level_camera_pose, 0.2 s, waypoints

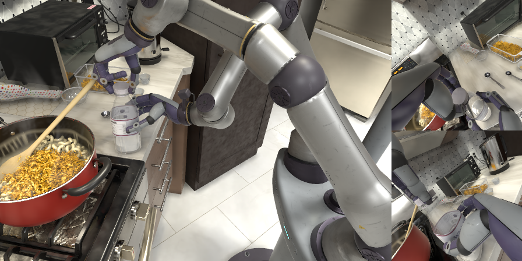R -158 485 625, -88 35 -33, -35 -1 93, 63, tips 17 8 137, 26 88 138, 6 87 138, -15 85 134. L -166 380 618, 1 100 0, 99 -1 -15, 33, tips 16 -25 137, 25 -76 138, 6 -73 137, -11 -28 77. Camera 579, 4 64 77, 100 -6 0
R460621406412535467465499593063t500500500i500500500m500500500r500500500 L459595405501600500599499485033t500500500i500500500m500500500r500500500

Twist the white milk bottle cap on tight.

R460621406412535467465499594048t501511500i501494500m499495499r499498500 L459595405501600500599499485018t502481496i499511497m500508497r500500495
